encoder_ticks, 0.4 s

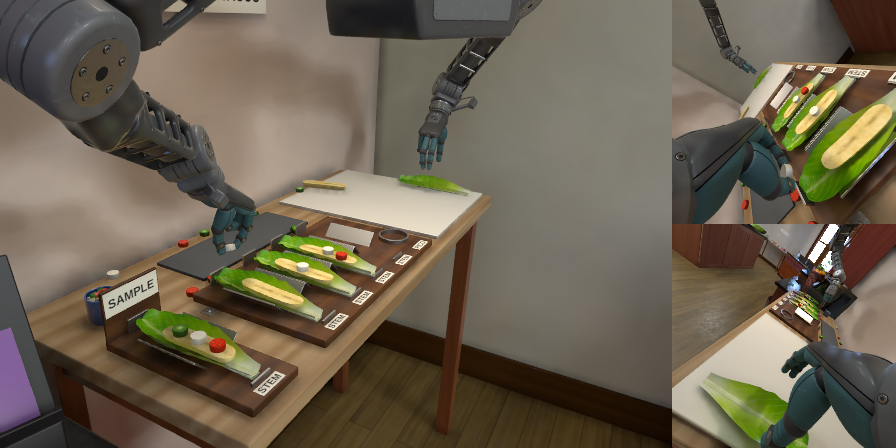R joints 18 82 -66 67 138 -68 -141, 265 -585 97, 1 1 -100, -14 99 1, 85, tips 15 -3 124, 24 97 126, 6 97 126, -10 40 66. L joints -16 66 -41 126 51 -29 -52, 248 188 96, 26 1 -97, -2 100 1, 7, tips 15 -32 124, 16 -65 125, 6 -44 66, -10 -41 59. Torso joints 582. Base. Camera -430 745 479, 57 -73 -37, -78 -62 2
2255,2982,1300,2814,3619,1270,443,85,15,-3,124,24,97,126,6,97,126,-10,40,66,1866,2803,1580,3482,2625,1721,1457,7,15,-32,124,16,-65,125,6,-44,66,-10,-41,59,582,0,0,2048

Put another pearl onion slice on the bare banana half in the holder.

2255,2985,1299,2819,3618,1273,446,85,15,-3,124,24,97,126,6,98,125,-10,40,66,1657,2848,1621,3548,2432,1825,1468,0,17,-37,123,16,-60,124,6,-44,66,-10,-41,59,581,0,0,2048
